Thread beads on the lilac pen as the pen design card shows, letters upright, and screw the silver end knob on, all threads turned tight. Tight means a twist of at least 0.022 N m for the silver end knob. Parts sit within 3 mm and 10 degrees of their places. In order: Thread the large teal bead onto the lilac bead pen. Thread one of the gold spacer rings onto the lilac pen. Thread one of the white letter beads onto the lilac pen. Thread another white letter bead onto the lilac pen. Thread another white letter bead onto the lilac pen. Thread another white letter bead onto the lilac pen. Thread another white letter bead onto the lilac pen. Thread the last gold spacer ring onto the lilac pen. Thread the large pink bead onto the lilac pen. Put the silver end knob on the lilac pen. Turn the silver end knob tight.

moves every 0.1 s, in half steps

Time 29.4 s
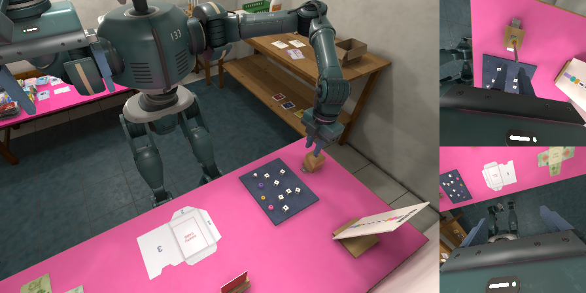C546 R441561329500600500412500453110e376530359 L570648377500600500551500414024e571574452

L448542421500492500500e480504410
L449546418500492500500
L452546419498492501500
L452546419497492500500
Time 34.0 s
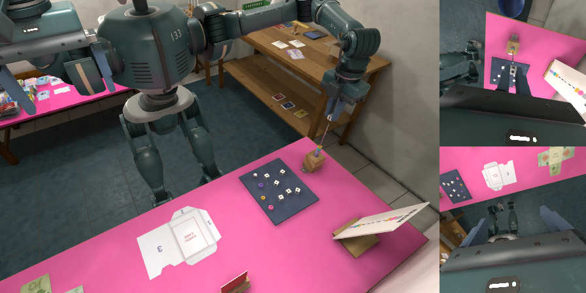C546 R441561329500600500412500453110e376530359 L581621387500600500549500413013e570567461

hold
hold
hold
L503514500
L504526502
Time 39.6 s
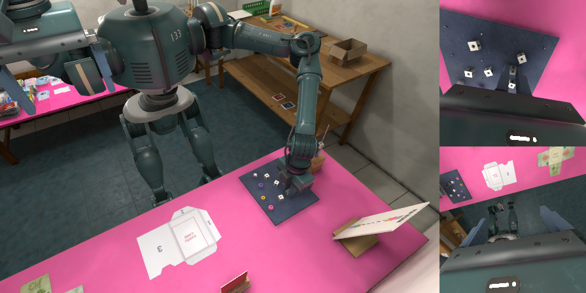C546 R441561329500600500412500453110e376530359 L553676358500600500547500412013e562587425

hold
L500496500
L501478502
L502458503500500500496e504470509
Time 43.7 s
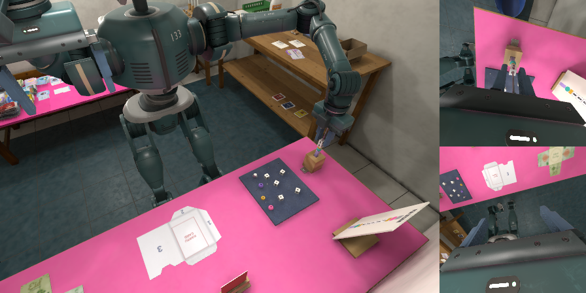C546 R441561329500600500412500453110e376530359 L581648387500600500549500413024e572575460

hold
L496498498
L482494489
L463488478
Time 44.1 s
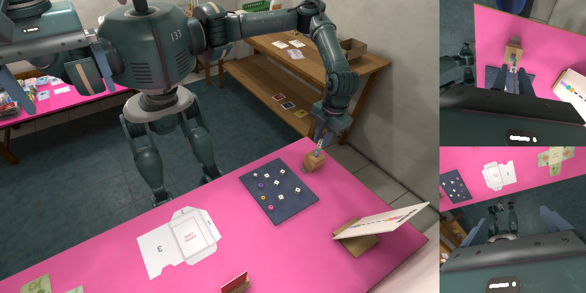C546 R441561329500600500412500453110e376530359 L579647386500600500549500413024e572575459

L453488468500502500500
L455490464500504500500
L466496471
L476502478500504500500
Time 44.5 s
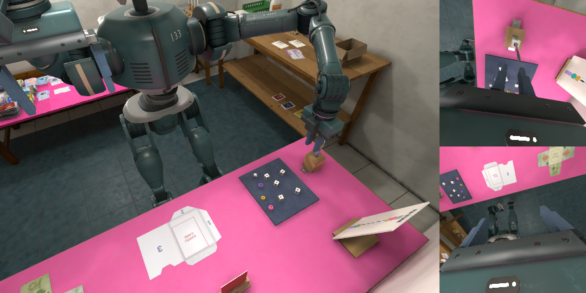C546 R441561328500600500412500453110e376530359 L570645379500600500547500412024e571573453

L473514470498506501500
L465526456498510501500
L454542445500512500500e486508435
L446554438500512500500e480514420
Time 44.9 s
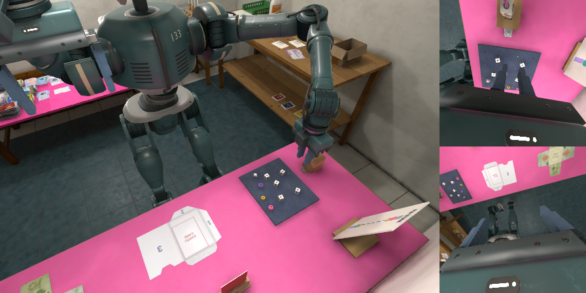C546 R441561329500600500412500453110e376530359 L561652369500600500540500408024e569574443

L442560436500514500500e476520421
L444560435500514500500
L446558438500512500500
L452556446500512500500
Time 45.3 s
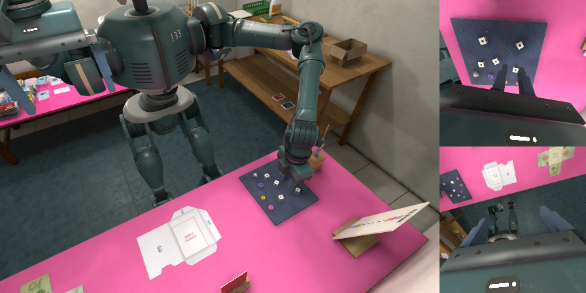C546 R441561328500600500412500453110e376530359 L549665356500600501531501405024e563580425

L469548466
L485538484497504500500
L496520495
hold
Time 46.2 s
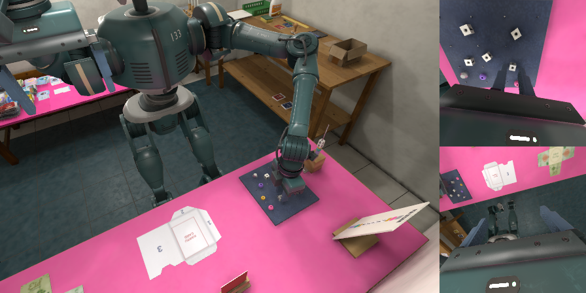C546 R441561329500600500412500453110e376530359 L546673352500600500529500404024e559586419

L500520500500498500500
L500522500
L500516500
hold
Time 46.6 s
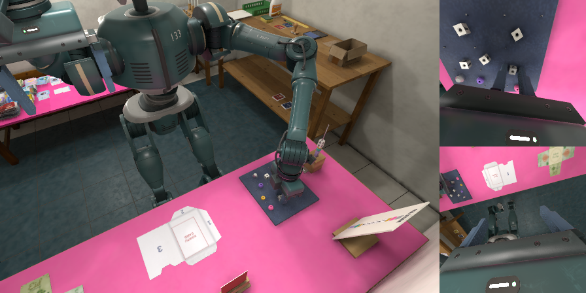C546 R441561328500600500412500453110e376530359 L546676352500600500530500404024e559588419

hold
hold
L500500500502500499486
hold
L500500500500500500500
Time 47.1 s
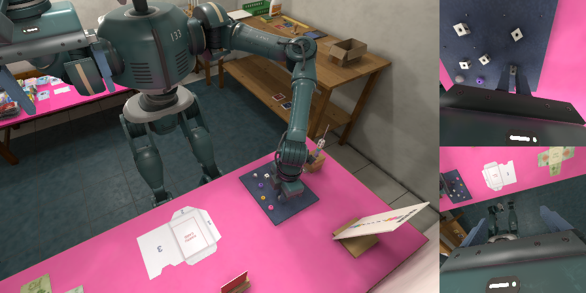C546 R441561328500600500412500453110e376530359 L546676352500600500530500404013e558588418

hold
L501488502
L501466502500500500496
L509444508500498500500
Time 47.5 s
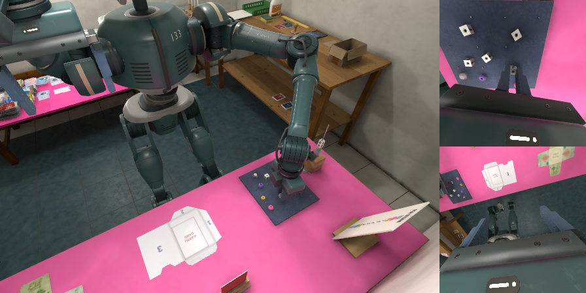C546 R441561328500600500412500453110e376530359 L547672353500600500530500404013e559586419

L520434523500496500500
L534426535501494502500e524456545
L544418545501492502500e526452558
L547416550500490500500
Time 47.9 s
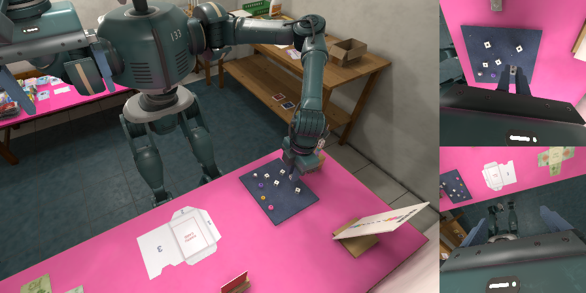C546 R441561328500600500412500453110e376530359 L555655361500600500534500406013e564577429

L548416551500490500500
L550416550501490502500
L550414550501490502500
L551416552502490499500
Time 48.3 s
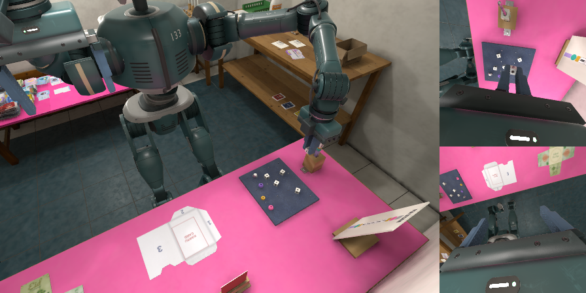C546 R441561328500600500412500453110e376530359 L564639370499600499541500409013e569570444

L552416553502490499500
L552426553500490500500e504480555
L552446553500490500500
L546466548503492500500
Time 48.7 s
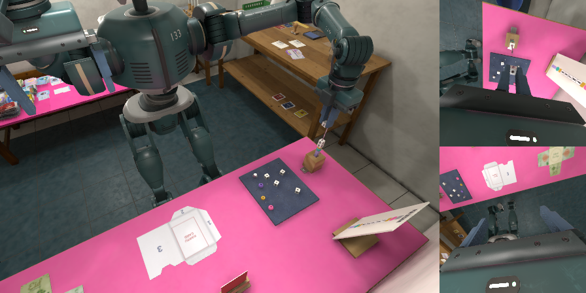C546 R441561329500600500412500453110e376530359 L577622383500600499548499412013e570566457

L538484537
L525496524500498500500
hold
hold
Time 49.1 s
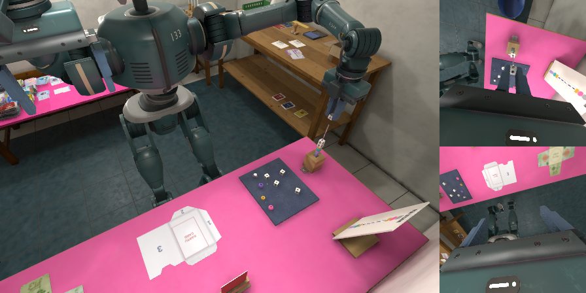C546 R441561329500600500412500453110e376530359 L581621387500600500549500413013e570568462

hold
hold
L500514500
L500524497
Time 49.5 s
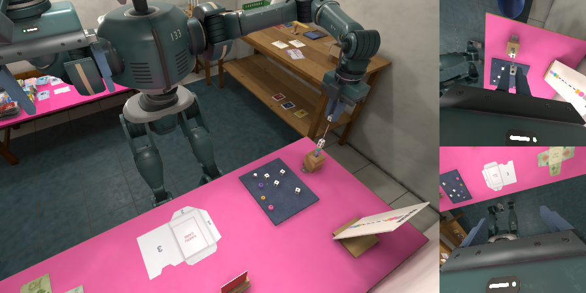C546 R441561329500600500412500453110e376530359 L581623387500600500549500413013e570568462

L500526497
L500522497
L500520500
L501520502
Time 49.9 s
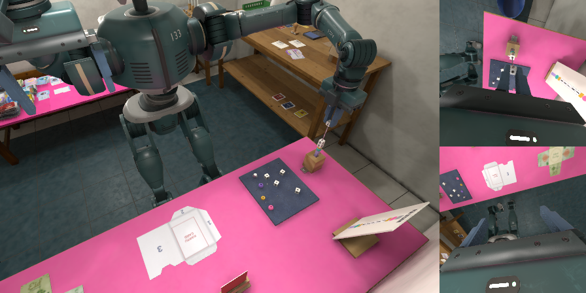C546 R441561329500600500412500453110e376530359 L581627387500600500549500413013e571569461

L501528502
L500538500
L498550501
L500558503e502510496
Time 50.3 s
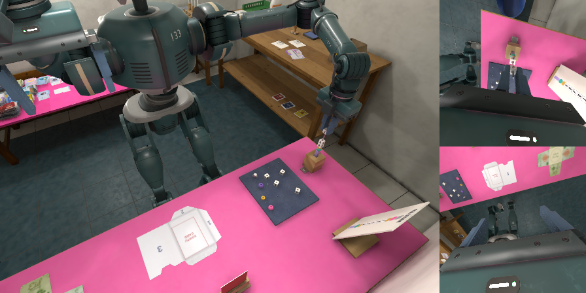C546 R441561328500600500412500453110e376530359 L581637387500600500549500413013e571572461

L501554502
L500542500
L500524500
hold
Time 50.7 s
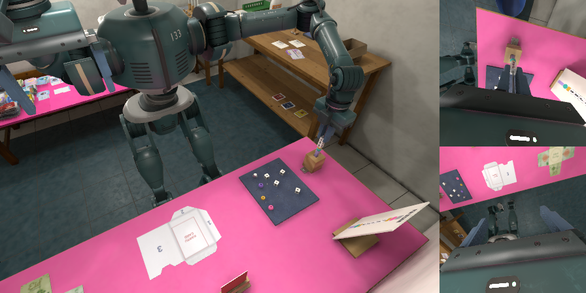C546 R441561329500600500412500453110e376530359 L581644387500600500549500413013e572574460

hold
hold
L501502502502500499511
hold
L500502500500500500500
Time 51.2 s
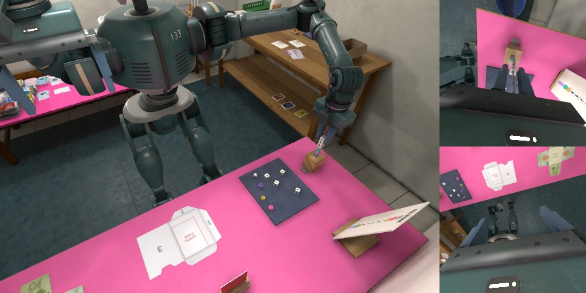C546 R441561329500600500412500453110e376530359 L581644387500600500549500413021e572574460

hold
L488498494
L470496483
L450506470500494500500
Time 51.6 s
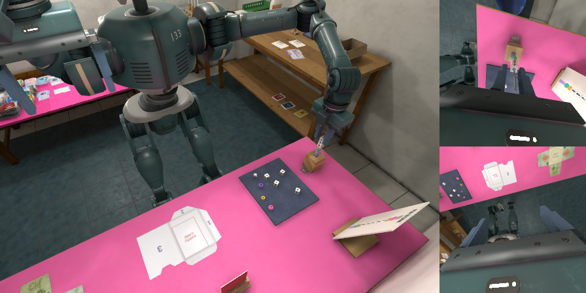C546 R441561329500600500412500453110e376530359 L578644386500600500549500413024e572574459

L437522462500484500500
L433540460500476500500
L430554460500468500500
L427560460500464500500e489506438
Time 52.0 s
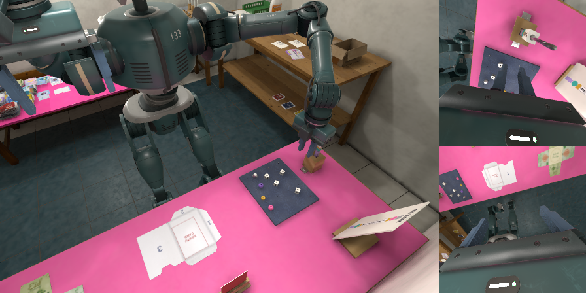C546 R441561329500600500412500453110e376530359 L564652377500600500563500423024e570575449

L429562458498462501500
L432560459497462500500
L436560461499464498500
L448552471500474500500
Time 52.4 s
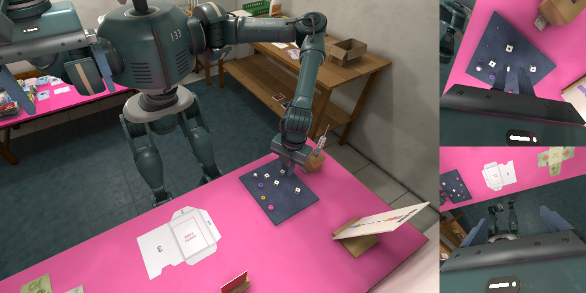C546 R441561329500600500412500453110e376530359 L549665369500600500582500443024e567578434

L471544484500486500500
L490530493498492501500
L499514498
hold
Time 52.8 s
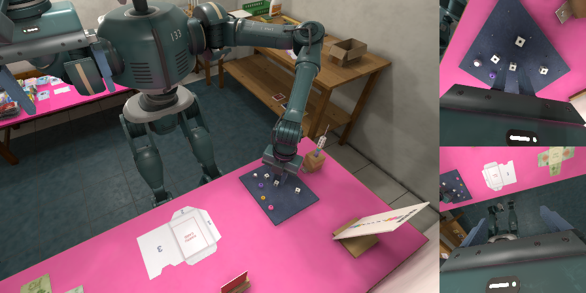C546 R441561329500600500412500453110e376530359 L545672367500600500586500450024e565582430

hold
hold
L500508500
L500518500
L500522500
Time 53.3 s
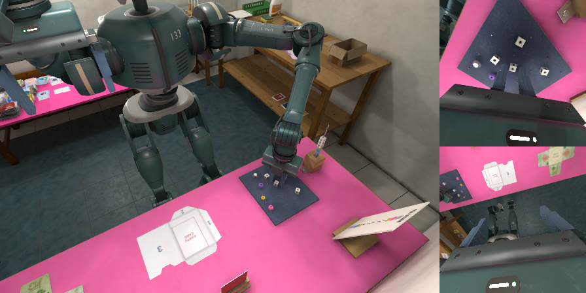C546 R441561329500600500412500453110e376530359 L545674367500600500586500449024e565583430

L500518500
L500510500500502500500
hold
hold
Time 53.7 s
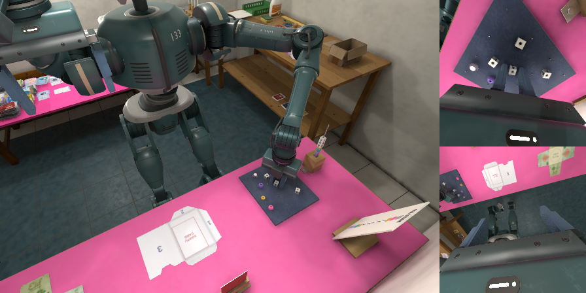C546 R441561329500600500412500453110e376530359 L545676367500600500586500449024e565584429

L500500500500500500486
hold
hold
hold
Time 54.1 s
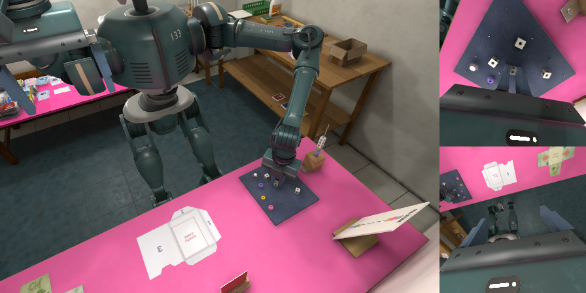C546 R441561329500600500412500453110e376530359 L545676367500600500586500449013e565584429

L500496500
L500478500
L503458500500500500496e503472510
L513442508500506500500
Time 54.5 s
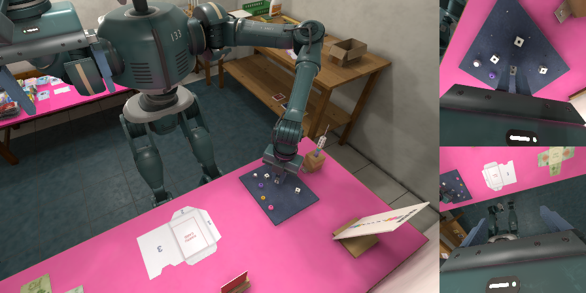C546 R441561328500600500412500453110e376530359 L545670367500600500585500448013e565581430

L525432516500512500500
L537422522500518500500
L548416527502522499500
L552414529503524500500
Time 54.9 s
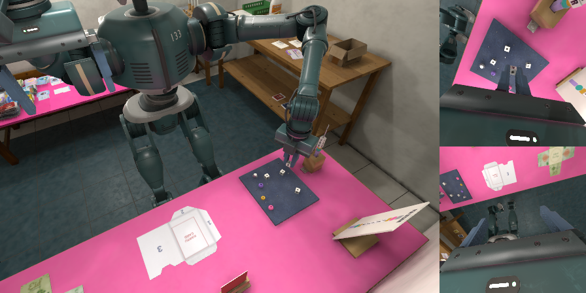C546 R441561329500600500412500453110e376530359 L554653372500600500577499436013e568574440

L551412532501524502500
L551412532500524500500e507474552
L550412530502524499500e502472546
L553414530502524499500e501478542
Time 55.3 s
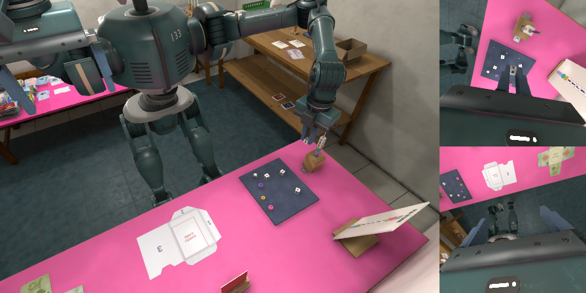C546 R441561329500600500412500453110e376530359 L565634378500600500564500423013e570569452

L556422531501524502500e500484537
L558438534500522500500
L557456532502520499500
L548476527502514499500
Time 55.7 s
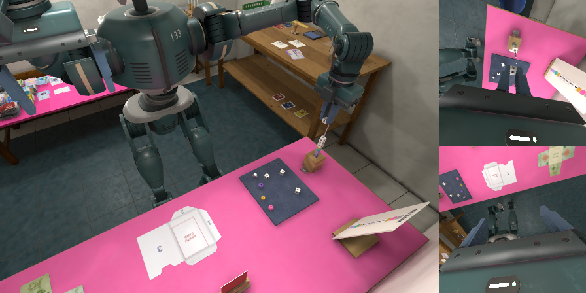C546 R441561329500600500412500453110e376530359 L578621385500600500551500414013e570567460

L534492519500508500500
L518500511
L505500504
hold
L500500500
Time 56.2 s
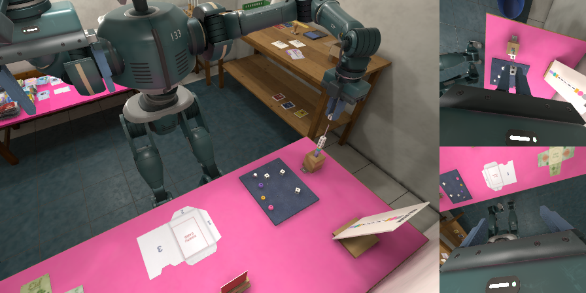C546 R441561328500600500412500453110e376530359 L581621387500600500549500413013e570567462

L500502500
L502514499
L502526496
L500528497
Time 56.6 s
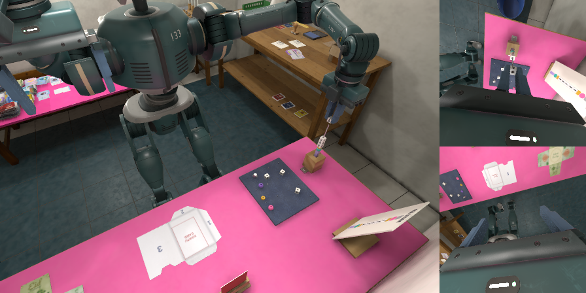C546 R441561329500600500412500453110e376530359 L581624387500600500549500413013e571568462

L500524500
L501520502
L500524500
L500538500
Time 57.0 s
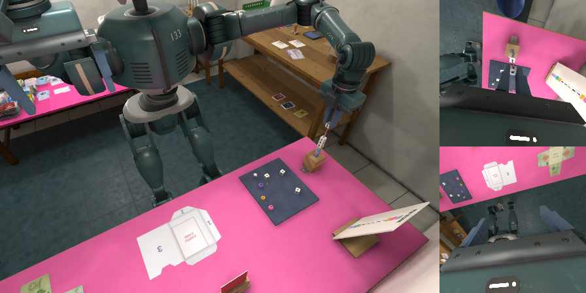C546 R441561329500600500412500453110e376530359 L581630387500600500549500413013e571570461

L500552503
L501554502
L501548502
L500528500e501504494
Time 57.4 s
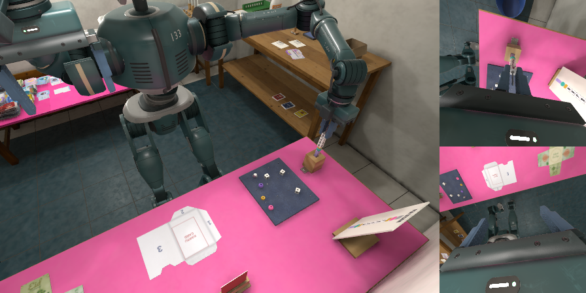C546 R441561328500600500412500453110e376530359 L581640387500600500549500413013e572574461

Le499494498
hold
hold
L500502500500500500511
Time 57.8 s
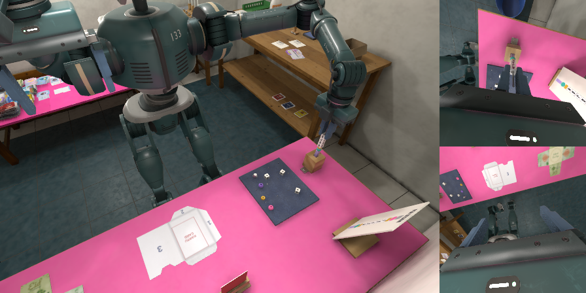C546 R441561329500600500412500453110e376530359 L581640387500600500549500413013e572573461

hold
hold
hold
L497498500
L483498490
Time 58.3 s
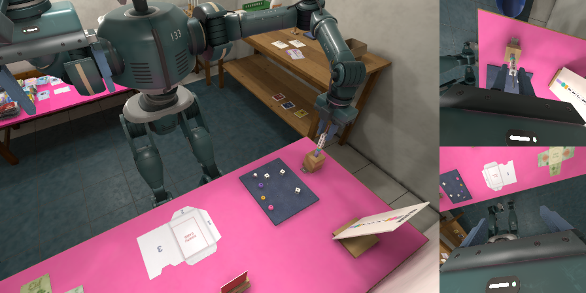C546 R441561329500600500412500453110e376530359 L581641387500600500549500413024e572573461

L466500481
L450514477502496499500
L442532476500490500500
L440554480500484500500
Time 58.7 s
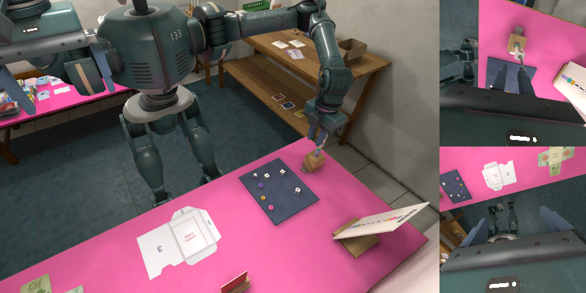C546 R441561328500600500412500453110e376530359 L571644383500600500552500415024e571573456

L441570484500478500500
L440578487500476500500
L443576488500476500500e496516461
L449570488498478501500e493514458
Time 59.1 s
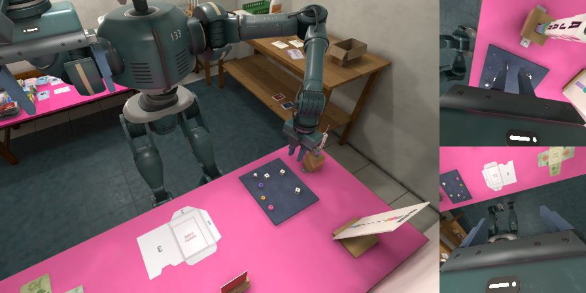C546 R441561329500600500412500453110e376530359 L560658380500600500564500423024e571577448

L457564490498482501500e495520466
L472552493500490500500e496522475
L488536497500496500500e497516482
L497518500
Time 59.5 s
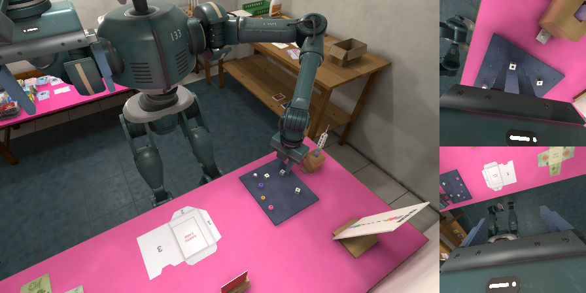C546 R441561329500600500412500453110e376530359 L552671378500600500573500431024e570581442

hold
L500500500
hold
hold
L500508500
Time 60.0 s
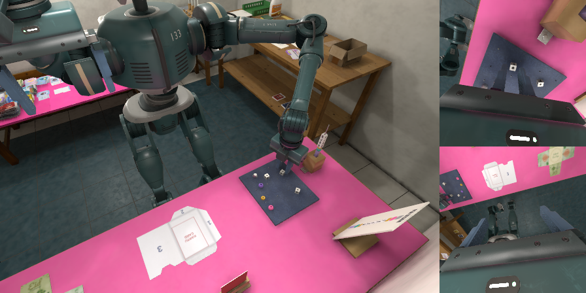C546 R441561328500600500412500453110e376530359 L552672378500600500573500431024e570581442

L500518500
L502520499
L502518499
hold
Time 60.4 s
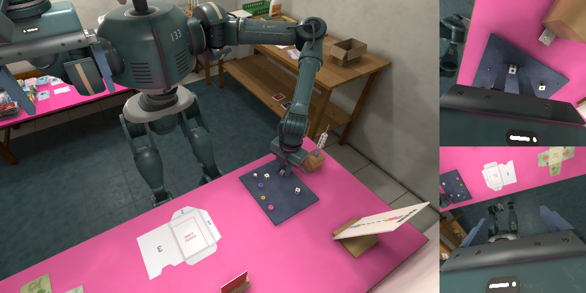C546 R441561328500600500412500453110e376530359 L552676378500600500573500431024e569583441

hold
hold
L500500500500498500486
hold
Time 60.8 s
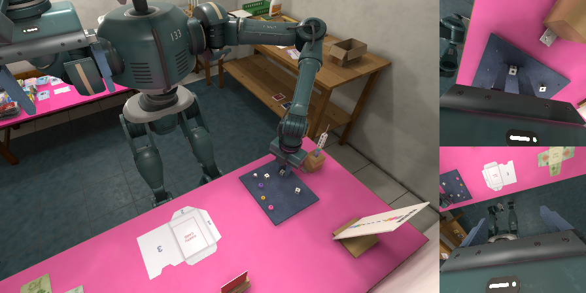C546 R441561329500600500412500453110e376530359 L552676378500600500573500432019e569583441

hold
hold
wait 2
L500488500500502500496
L500466500
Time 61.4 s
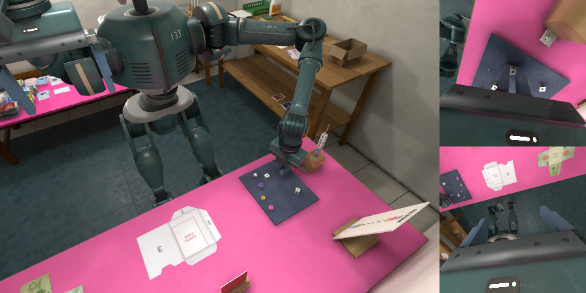C546 R441561328500600500412500453110e376530359 L552675378500600500573500431013e569583441

L507442502500502500500
L518426507500506500500
L530414510500510500500
L540404513500514500500e503462540
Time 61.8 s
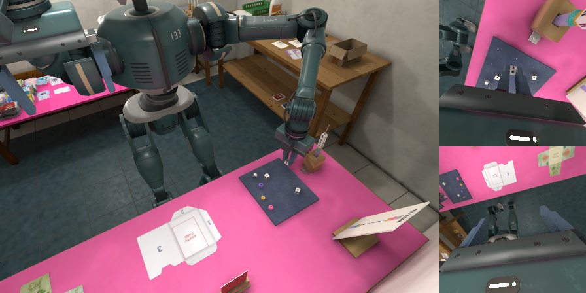C546 R441561329500600500412500453110e376530359 L556660379500600500570499428013e571577448

L542398513501516502500
L544398515501516502500
L544400515502516499500
L545398514502518499500
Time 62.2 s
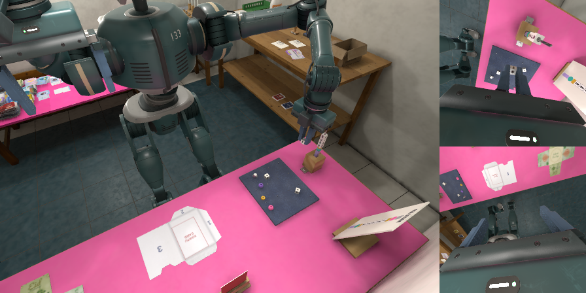C546 R441561328500600500412500453110e376530359 L564641382500600500562500421013e571570456

L549408516500516500500
L559426518500514500500
L559452518500512500500
L549476516502508499500e498490507
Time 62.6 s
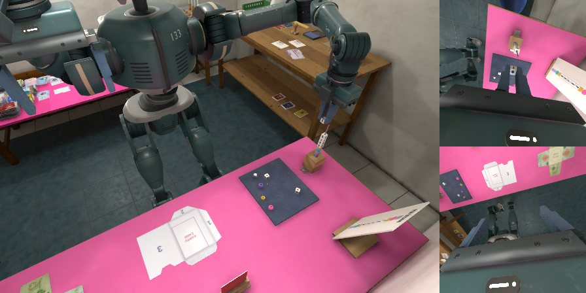C546 R441561329500600500412500453110e376530359 L575622386500600499552500415013e570568461

L533494510502504499500
hold
hold
hold
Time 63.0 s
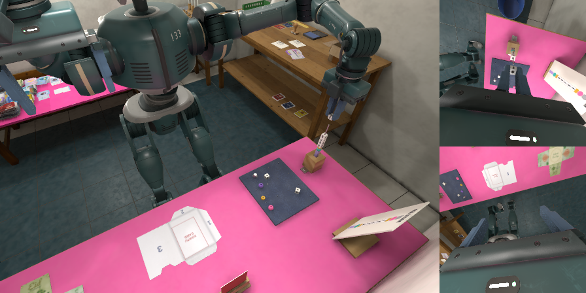C546 R441561329500600500412500453110e376530359 L581621387500600500549500413013e570567462

L502512499
L502524499
L502526499
L502522499
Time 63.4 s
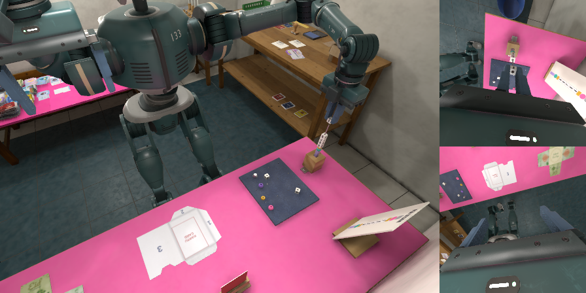C546 R441561328500600500412500453110e376530359 L581624387500600500549500413013e571568461

L501520502
L501522502
L500530500
L498538501
